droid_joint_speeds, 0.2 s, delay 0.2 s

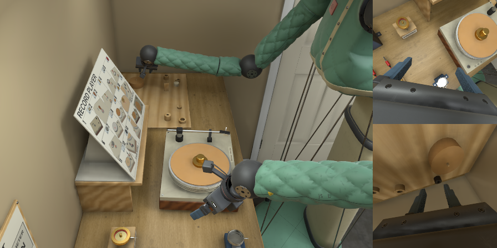R joints 25 12 -5 75 -25 -87 -95, 875 -468 912, 19 -61 -77, 98 13 14, 44. L joints -3 92 -31 120 82 -30 -14, 565 513 1050, 37 -33 -87, -67 -75 0, 110. Torso joints 944. Base. Camera 640 1101 1790, 0 -79 -62, -100 -3 4

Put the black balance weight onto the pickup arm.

[0.09, 0.13, -0.06, -0.27, 0.00, 0.22, -0.23, 0.60, 0.00, 0.00, 0.00, 0.00, -0.01, 0.00, 0.01, 0.00, 0.000, 0.000, 0.000, 0.00]
